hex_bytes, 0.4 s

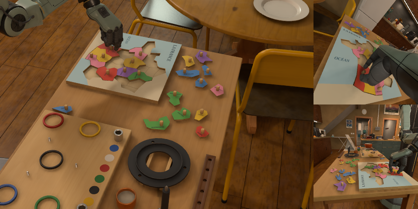R -131 980 1371, 3 100 -4, 76 -5 -65, 13, tips 19 32 149, 21 76 150, 8 52 85, -14 49 76. Base. Camera 1019, 3 68 73, 100 -4 0

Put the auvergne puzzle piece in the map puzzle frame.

7CF9CB69A84E825616EC47FE8227FF8008008008077FE81A8017F380D800800800
